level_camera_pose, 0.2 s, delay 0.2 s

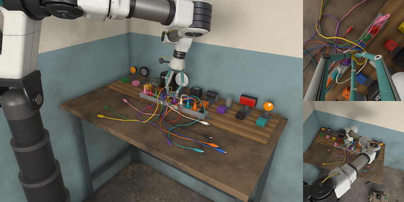R 89 533 1116, -20 98 -1, 48 11 87, 7, tips 0 -11 197, 8 5 198, -8 5 198. Base. Camera 608, -1 46 89, 100 1 0
R522633529480598499548511587007t500500500i500500500m500500500 B500500500

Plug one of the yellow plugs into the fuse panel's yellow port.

R522636529474596493547519586026t500522491i472484485m529483485
